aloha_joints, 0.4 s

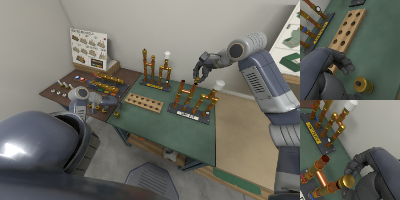R joints 20 82 -56 78 60 -86 17, 593 -51 1105, 0 0 -100, 86 50 0, 22, tips 14 29 124, 23 66 125, 7 66 124, -10 43 56, -22 42 51. L joints 100 31 -62 104 63 -97 -55, 358 384 885, 0 0 -100, -80 60 0, 45, tips 15 -17 124, 24 -77 125, 6 -77 126, -10 -40 66, -22 -39 60. Torso joints 589. Base. Head 22 51. Camera 104 29 1445, 59 24 -77, 37 -93 0
[1.742, 0.535, -1.078, 1.808, 1.100, -1.688, -0.963, 0.47, 0.015, -0.017, 0.124, 0.024, -0.077, 0.125, 0.006, -0.077, 0.126, -0.010, -0.040, 0.066, -0.022, -0.039, 0.060, 0.357, 1.423, -0.974, 1.362, 1.054, -1.495, 0.297, 0.22, 0.014, 0.029, 0.124, 0.023, 0.066, 0.125, 0.007, 0.066, 0.124, -0.010, 0.043, 0.056, -0.022, 0.042, 0.051, 0.589, 0.000, 0.000, 0.000, 0.381, 0.884]

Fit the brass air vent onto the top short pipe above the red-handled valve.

[1.706, 0.469, -1.010, 1.794, 1.037, -1.718, -1.016, 0.47, 0.015, -0.017, 0.124, 0.024, -0.077, 0.125, 0.006, -0.077, 0.125, -0.010, -0.041, 0.065, -0.021, -0.039, 0.059, 0.366, 1.405, -0.976, 1.377, 1.048, -1.482, 0.299, 0.07, 0.016, 0.046, 0.119, 0.022, 0.056, 0.122, 0.007, 0.058, 0.121, -0.010, 0.043, 0.056, -0.021, 0.042, 0.051, 0.589, 0.000, 0.000, 0.000, 0.380, 0.884]
